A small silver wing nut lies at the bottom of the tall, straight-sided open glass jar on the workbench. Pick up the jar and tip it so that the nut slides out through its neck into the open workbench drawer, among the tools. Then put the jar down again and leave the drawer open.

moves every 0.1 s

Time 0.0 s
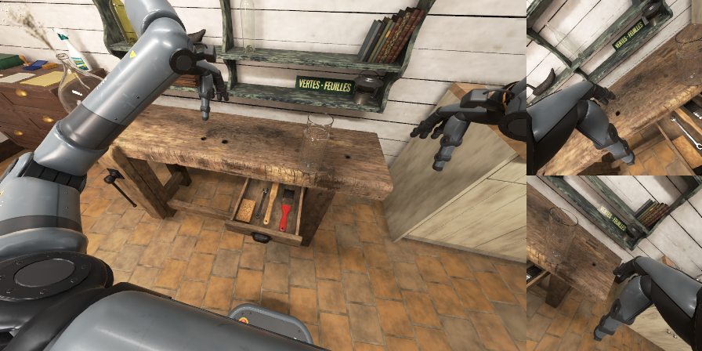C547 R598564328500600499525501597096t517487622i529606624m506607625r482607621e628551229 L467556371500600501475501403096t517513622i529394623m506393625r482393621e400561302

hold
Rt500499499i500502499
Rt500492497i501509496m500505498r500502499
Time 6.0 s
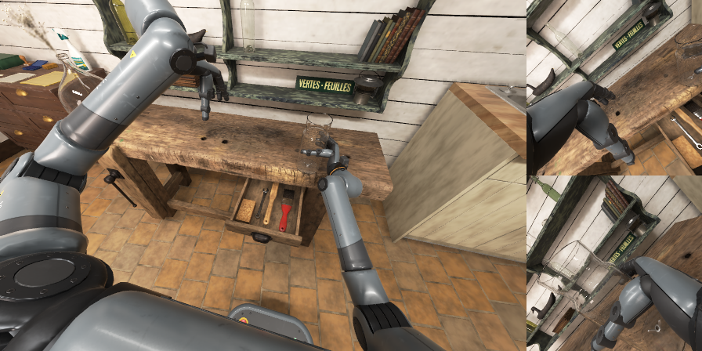C547 R551606388428500569569500572096t517475616i529607623m506595624r483596621e560616249 L468557371500600501475501403096t517513622i529394623m506393625r482393621e400561303

Rt500501501i500498501m500499500r500500501
Rt500507503i500495502m500499500r500499500
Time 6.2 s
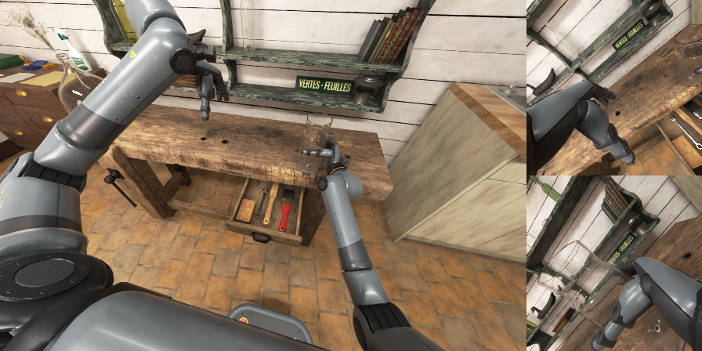C547 R551606388428500569569500572096t517475616i529606623m506595625r483596621e560616249 L468557371500600501475501403096t517513622i529394623m506393625r482393621e400561303

hold
Rt499504502m500498500
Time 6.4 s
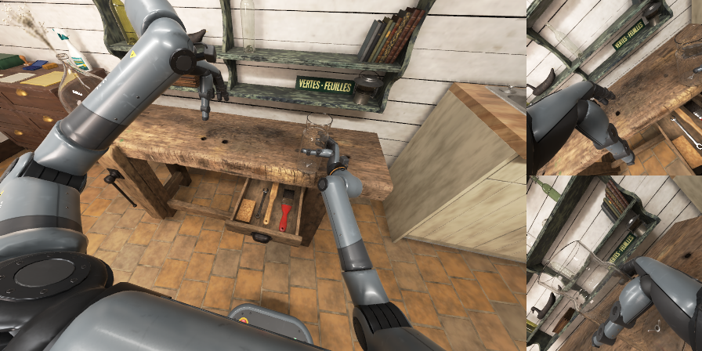C547 R551606388428500569569500572096t517480619i529604624m506595625r483596621e560616249 L468557371500600501475501403096t517513622i529394623m506393625r482393621e400561303

Rt499501500m500497500r500499500
Rr500498500
Ri500497501m500496500
Rt500506502i500494502m500493500
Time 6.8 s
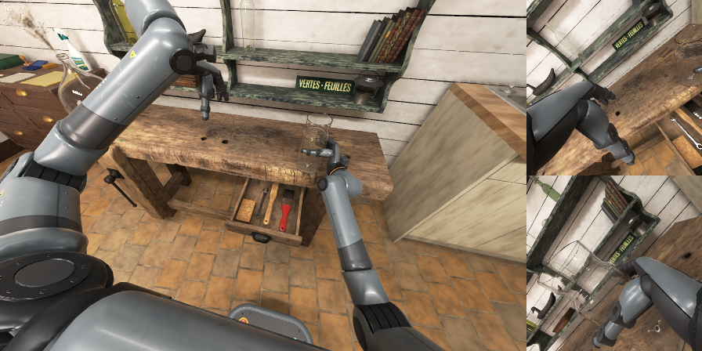C547 R551606388428500569569500572096t517479618i529604624m506594625r483595621e560616249 L468557371500600501475501403096t517513622i529394623m506393625r482393621e400561303

hold
Ri500496501r500497500
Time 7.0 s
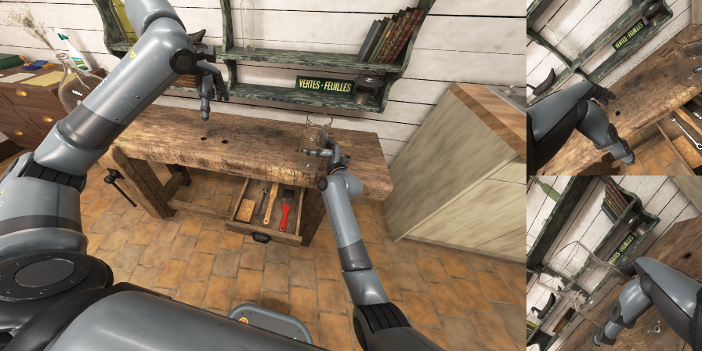C547 R551606388428500569569500572096t517482619i529602625m506593625r483594621e560616249 L468557371500600501475501403096t517513622i529394623m506393625r482393621e400561303

hold
Rt499504501i500495501
hold
Rt499506502i500494502m500493500r500496501
hold
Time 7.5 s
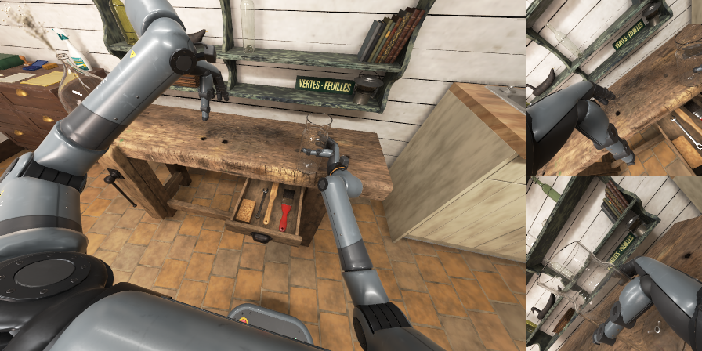C547 R551606388428500569569500572096t517483619i529601625m506593625r483594621e561616249 L468556371500600501475501403096t517513622i529394623m506393625r482393621e400561303

Rt498507502i500493502m500492499
hold
Rt498507502i500492502m500491499r500497500
Rt498508502i500491502m500490499r500496500
Rt498509502i500490502
hold
Rt498509502i500491502m500488499r500494501
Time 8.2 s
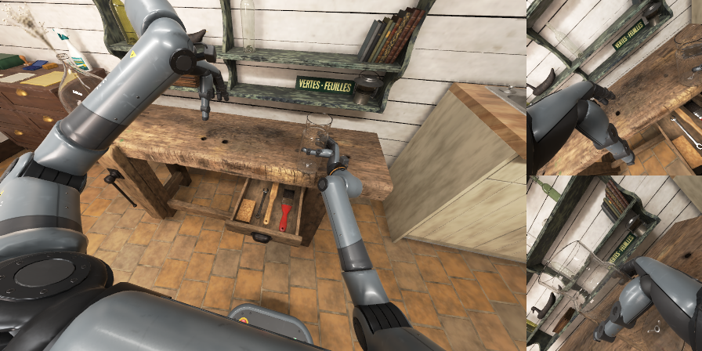C547 R551606388428501569569500572094t517486620i528599625m506594625r483595621e561616249 L468556371500600501475501403096t517513622i529394623m506393625r482393621e400561303

Rt498510502i500491502m500487499
hold
Rt497512502i500489502m500486499
R500496500t497512502i500488502
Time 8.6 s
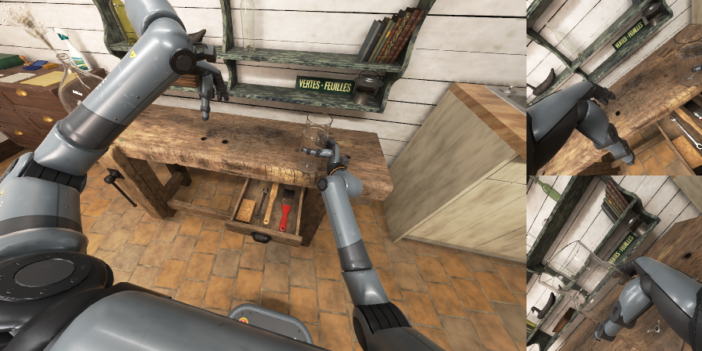C547 R551606388428501569569500572094t518487621i528600625m506594625r483595622e561616249 L468557371500600501475501403096t517513622i529394623m506393625r482393621e400561303

R500489500t497513503i500488503
R499482496500500497500
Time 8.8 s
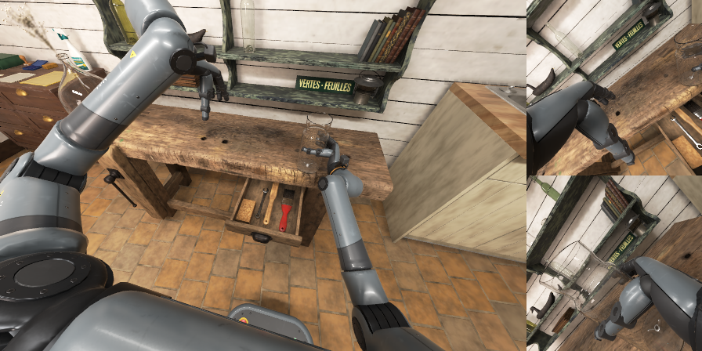C547 R552605387428501569569501572094t516487621i528600625m506595625r483596621e560616249 L468557371500600501475501403096t517513622i529394623m506393625r482393621e400560302

R497477489500499492500t499515503i500486503m500484499r500493501
R497480482499499488500t500516503i500483504e507504489
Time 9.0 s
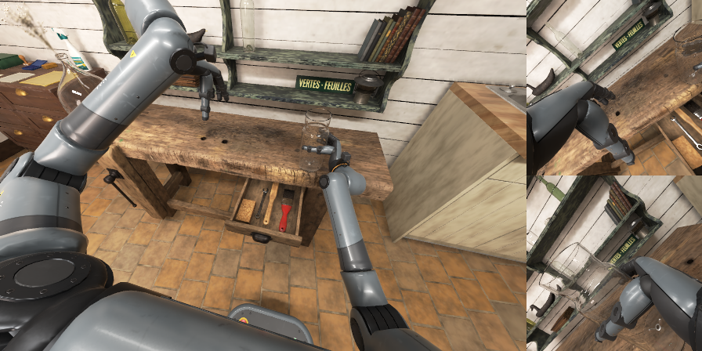C547 R551601385427505569569497573096t515486621i529602625m506595625r483596622e559616248 L468557371500600501475501403096t517513622i529394623m506393625r482393621e400560302

R497487478498499484500t501517503i499483504r500493501e517504486
R497494478497499482500t501518503i499482504m500483499r500493501e524503484
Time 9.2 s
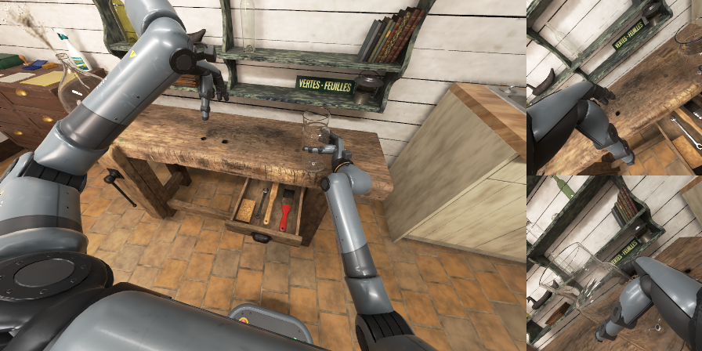C547 R550598381428515568567490573096t515486621i529603625m506595625r483596622e562617245 L468557371500600501475501403096t517513622i529394623m506393625r482393621e400560302

R497496479497499482500t501519503i499480504r500493501e530500485
R497497479497499482500e528499487
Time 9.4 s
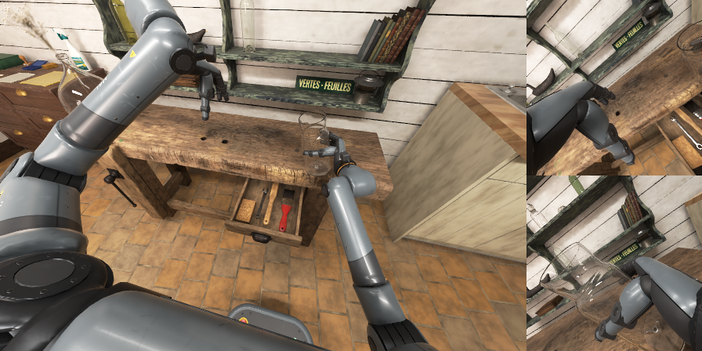C547 R550598376431527567565483574096t515487621i529603625m506596625r483597622e568618241 L468557371500600501475501403096t517513622i529394623m506393625r482393621e400560302

R496498479497499482500t501518503i499480504m500482498r500493501e521499488
R496500480497499482500e512500489
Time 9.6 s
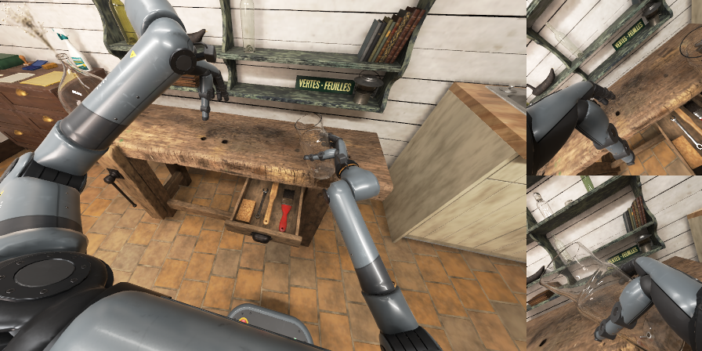C547 R549598372435538566562476575096t516486621i529603625m506596625r483597622e572618239 L468557371500600501475501403096t517513622i529394623m506393625r482393621e400560302

R497503481497499482500e508501489
R497507482497499481500
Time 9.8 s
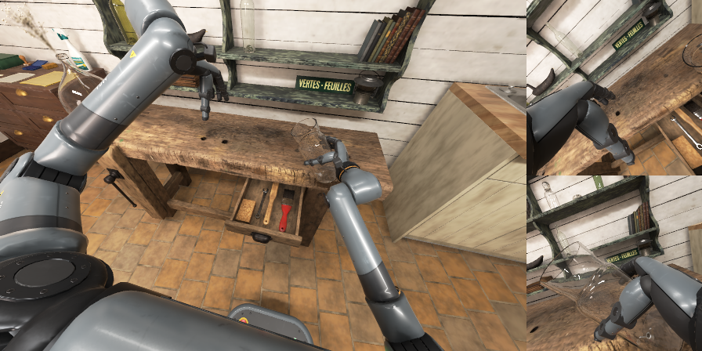C547 R548600368441548565558470576096t516486621i529603624m506595625r483596622e574618236 L468557371500600501475501403096t517513622i529394623m506393625r482393621e400561302

R498511483497499481500
R497514484497499482500
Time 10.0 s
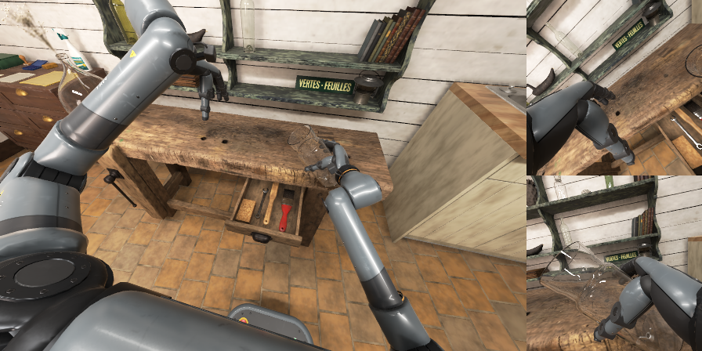C547 R548603364448558563553464577096t517486621i529603624m506595625r483596622e576618233 L468557371500600501475501403096t517513622i529394623m506393625r482393621e400560302

R497516484497499482500
R497519485496499482500
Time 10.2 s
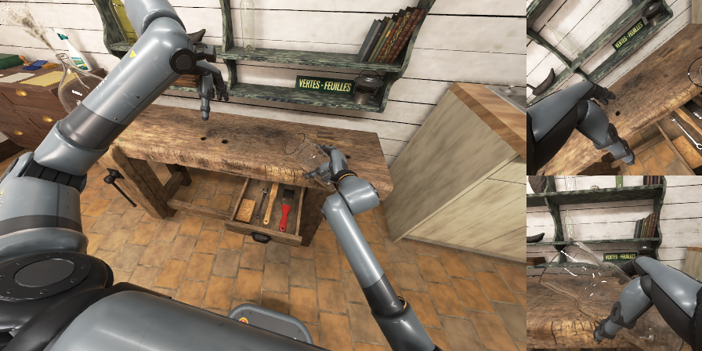C547 R548607360456566561547459578096t517486621i529603624m506595625r483596622e577618231 L468557371500600501475501403096t517513622i529394623m506393625r482393621e400560302

R498521486496499482500
R498524486496499481500
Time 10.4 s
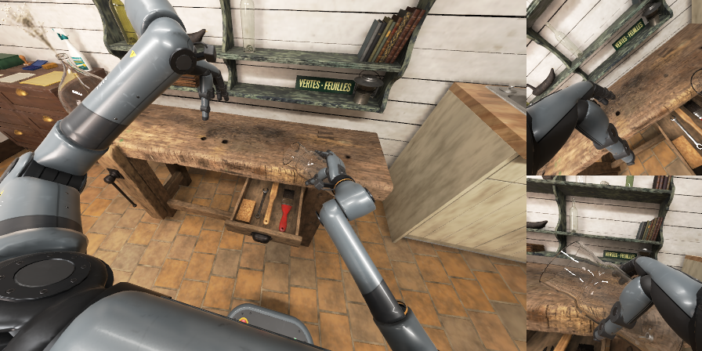C547 R547611358463571559543456579096t517486621i529603624m506595625r483596622e578618229 L468556371500600501475501403096t517513622i529394623m506393625r482393621e400560302

R498526487496500481500
R497528488497500482500e502500492
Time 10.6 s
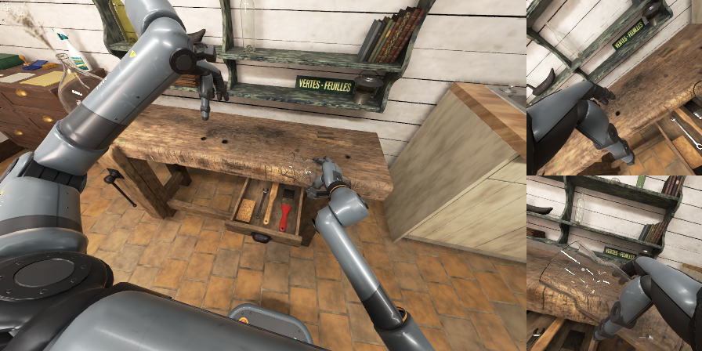C547 R547618354476579556534453581096t517486621i529603624m506595625r483596622e578618227 L468556371500600501475501403096t517513622i529394623m506393625r482393621e400560302

R497530488496499482500
R498531490496499482500t499518502i499479504r500494501
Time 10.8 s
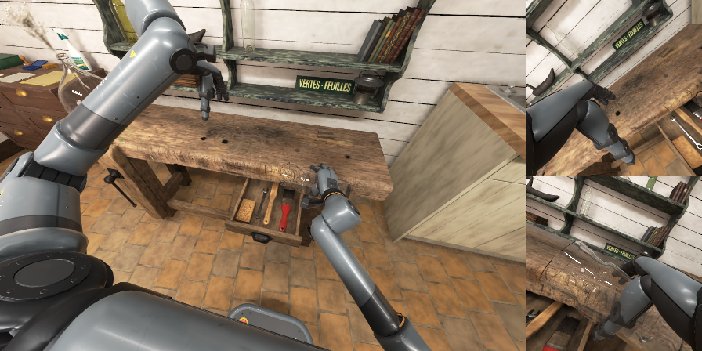C547 R547626352487583554527451583096t518486621i529603624m506595625r483596622e578618225 L468557371500600501475501403096t517513622i529394623m506393625r482393621e400560302

R499529491497500484500
R499524493497500487500
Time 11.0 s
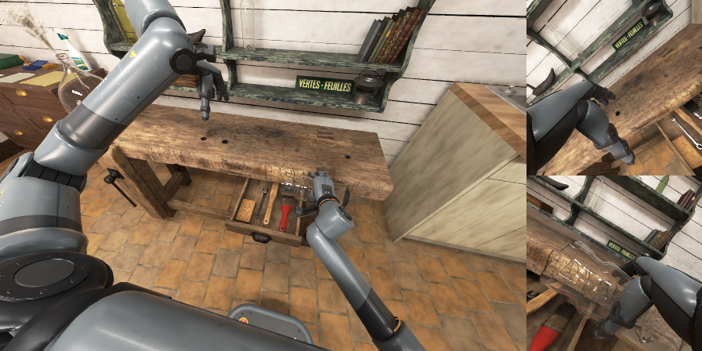C547 R547633350497586552521450584096t518487621i529604624m506595625r483596622e577619223 L468557371500600501475501403096t517513622i529394623m506393625r482393621e400560302

R499518495498500490500t497517502i499478504r500495500
R499510497499500494500i499478504r500496500
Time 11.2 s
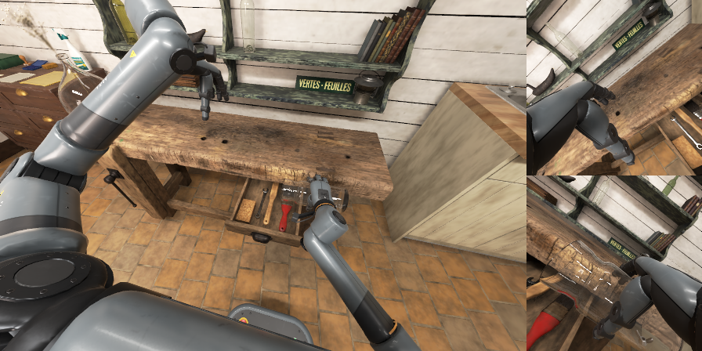C547 R547637349504586550517450585096t519487621i529604624m506595625r483595622e577619223 L468557371500600501475501403096t517513622i529394623m506393625r482393621e400560302

Ri499478504r500495500
Ri499478504r500495500
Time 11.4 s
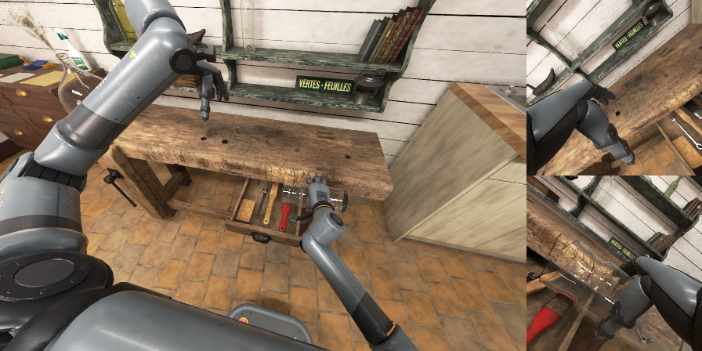C547 R547639349505586550516450585096t518487621i529604624m506595625r483596622e576619223 L468557371500600501475501403096t517513622i529394623m506393625r482393621e400560302

Ri499478504
Rt496518502i499478504
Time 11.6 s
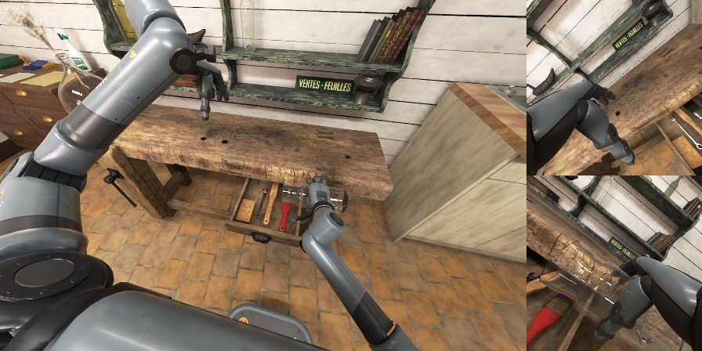C547 R547639349505587550516450585096t518486621i529604624m506595625r483596622e576619223 L468557371500600501475501403096t517513622i529394623m506393625r482393621e400560302

R500498499i499478504r500494501
R499498499499500498500i499477504r500494501
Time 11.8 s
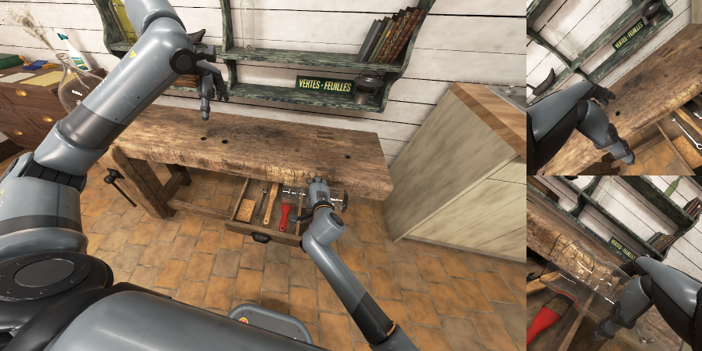C547 R547639349505587550516450585096t518486621i529604624m506595625r483596622e576619223 L468557371500600501475501403096t517513622i529394623m506393625r482393621e400560302

R499498499499500493500i499477504r500494501
R499497499499500488500i499477504r500495500
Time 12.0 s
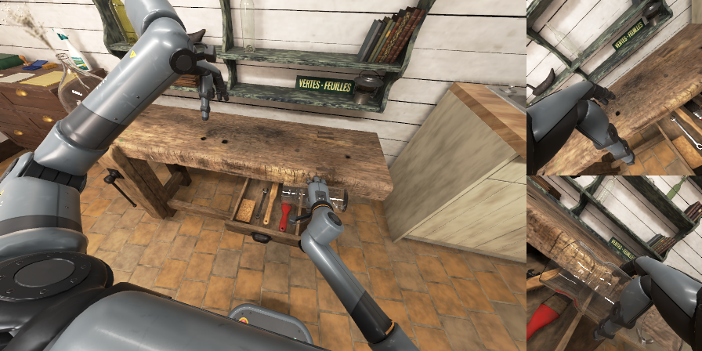C547 R547639348511586549513450586096t518486621i529604624m506595625r483596622e576619223 L468557371500600501475501403096t517513622i529394623m506393625r482393621e400560302

R498498499498500484500i499477504
R498498500497500483500i499477504
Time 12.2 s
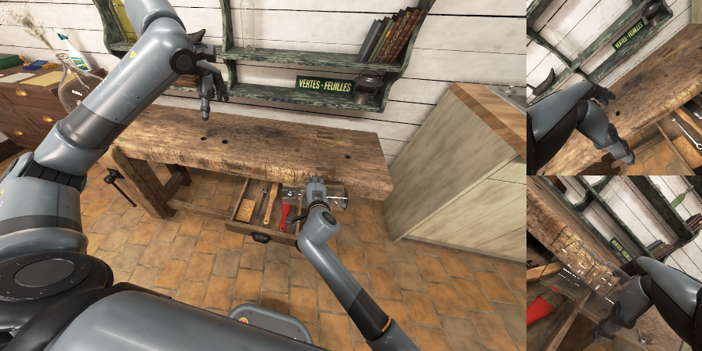C547 R547639348521585547507450586096t518486621i529604624m506595625r483596622e576619225 L468557371500600501475501403096t517513622i529394623m506393625r482393621e400560302

R498498500497500485500i499477504m500483498
R499498499498500487500i499477504
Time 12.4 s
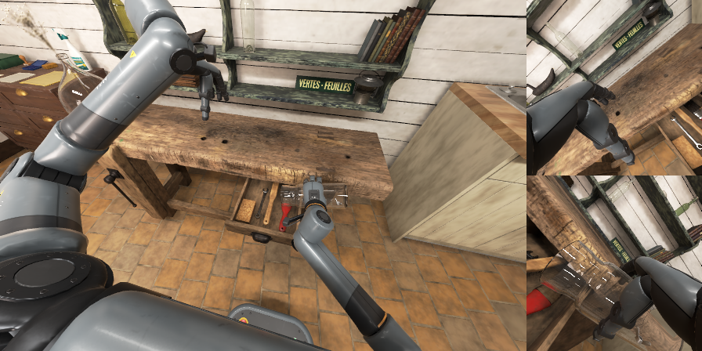C547 R547638349530584546502452587096t518486621i529604624m506595625r483596622e576619227 L468557371500600501475501403096t517513622i529394623m506393625r482393621e400560302

R499499499498500490500i499477504e502498507
R499498500499500492500t496519502i499477504
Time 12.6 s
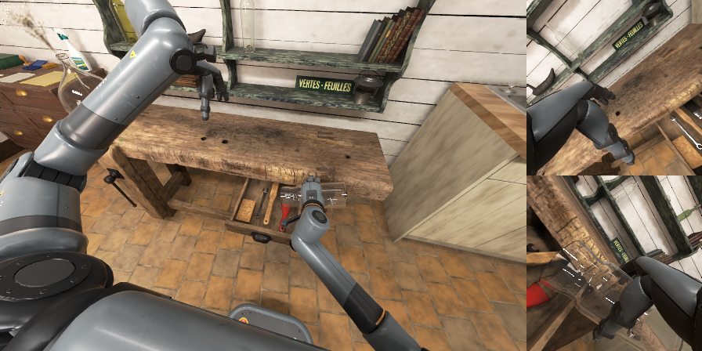C547 R547639349536582545499453588096t518486621i529604624m506595625r483596622e576619229 L468557371500600501475501403096t517513622i529394623m506393625r482393621e400561302

R499498500499500494500i499477504
R499499499499500495500i499477504
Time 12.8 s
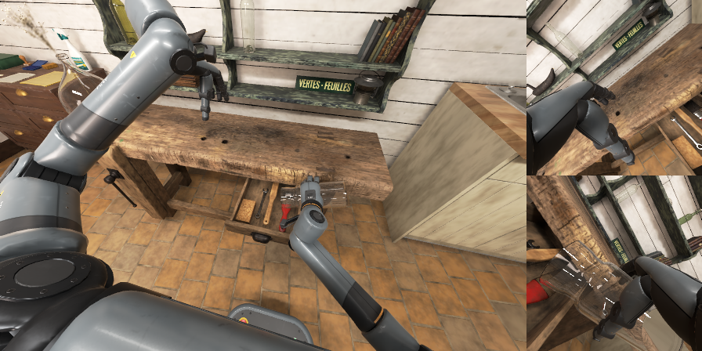C547 R547639349539581544497453588096t518486621i529604624m506595625r483596622e576618230 L468557371500600501475501403096t517513622i529394623m506393625r482393621e400561302

R499498499499500496500i499477504
R499498499499500496500i499477504
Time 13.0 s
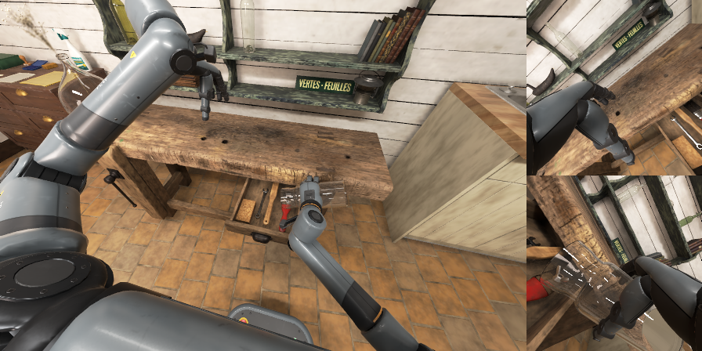C547 R547639348541580544495454589096t518486621i529604624m506595625r483596622e576618230 L468557371500600501475501403096t517513622i529394623m506393625r482393621e400561302

R499497499500500497500i499477504
R499498499500500498500i499477504
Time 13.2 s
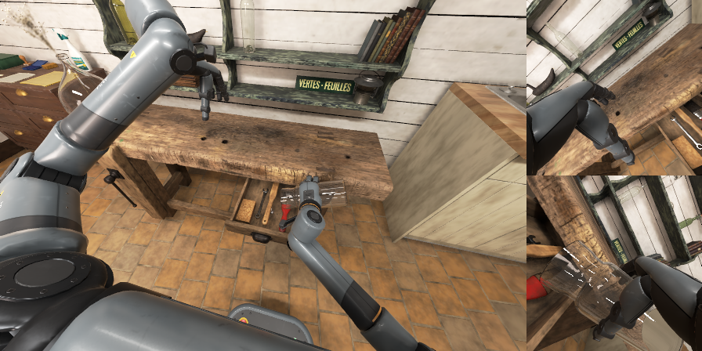C547 R547639348543579544495454589096t518486621i529604624m506595625r483596622e576618231 L468557371500600501475501403096t517513622i529394623m506393625r482393621e400561302

Ri500476504
Ri500476504
